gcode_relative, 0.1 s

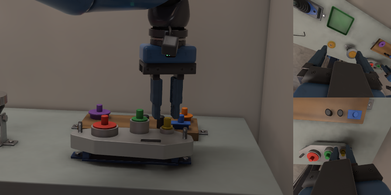R 325 -502 80, 0 0 -100, 0 -100 0, 25. L 530 -68 273, 0 0 -100, 0 -100 0, 94. Camera -465 -317 293, 96 -18 -23, -18 -98 3

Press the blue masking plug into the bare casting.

T1 G91 G1 X17.7 Y-7.6 Z0.2
